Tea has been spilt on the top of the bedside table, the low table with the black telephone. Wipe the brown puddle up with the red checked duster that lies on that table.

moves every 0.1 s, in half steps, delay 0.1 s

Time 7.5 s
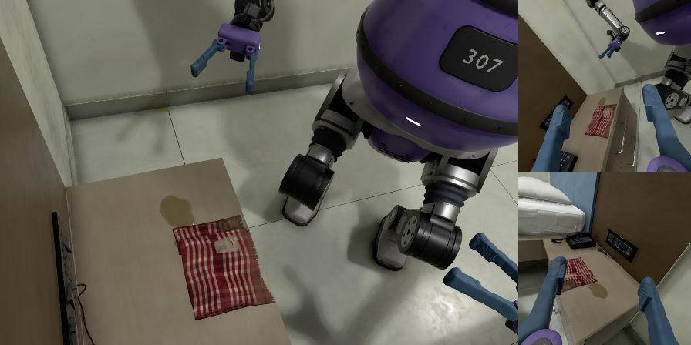C553 R502640406473518405404503528100e484559471 L595626314430512570570528565100e690611332

hold
R502506488505502497500
R504514470510504495496
R507522447515508492500
R511532428523512488497
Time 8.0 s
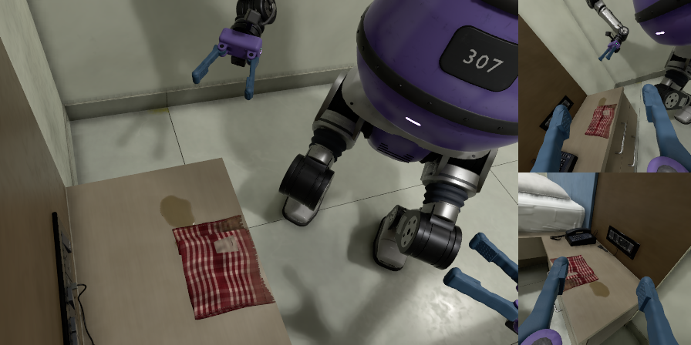C553 R503642403472522407405504530096e484559471 L595626314430512570570528565100e690611331

R513538416528514486500
R514538412530514485497
R515536410530514485500
R514538412530512485497
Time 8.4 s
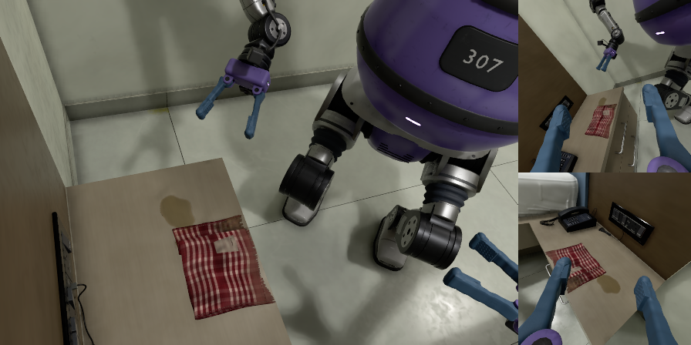C553 R506651382465545418409506542090e486569471 L595626314430512570570528565100e690611331

R516538413530512485500
R516538413530514485497
R515538415530514485500
R515540415530512485497
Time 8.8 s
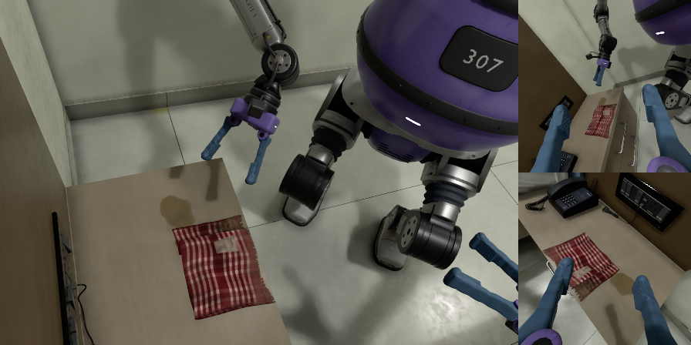C553 R509658364463563432414505551084e491587462 L595626314430512570570528565100e690611332

R517538417530512485500
R516536419528512484500
R513528435523510487500
R511518453516508490500
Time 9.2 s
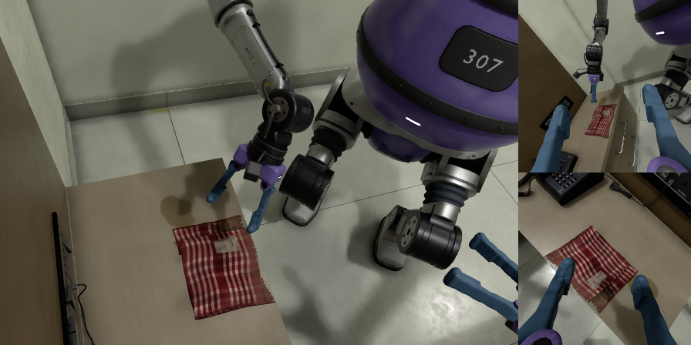C553 R513667343466582454421502561081e497602441 L595627314430512570570528565100e690611332

R507510473510504495500
hold
hold
hold
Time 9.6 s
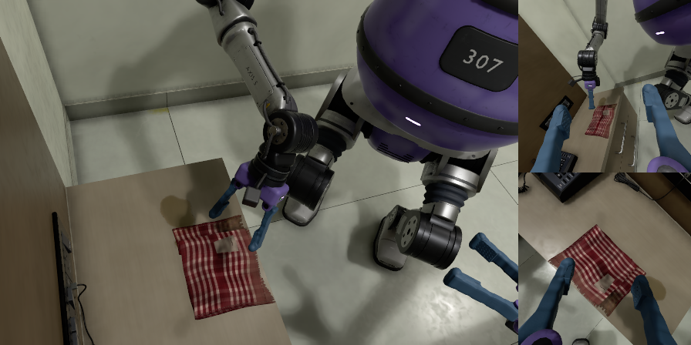C553 R515669338468586460422500563081e500606432 L595626314430512570570528565100e690611332

hold
hold
R497502501
hold
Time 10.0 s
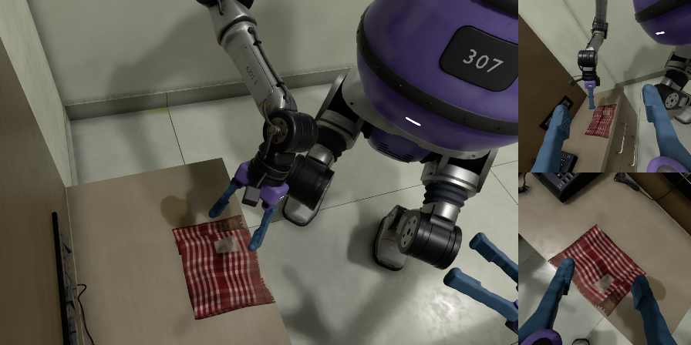C553 R514669338468586460422500563081e500606432 L595626314430512570570528565100e690611332

hold
R500502500
R497516497
R493534496
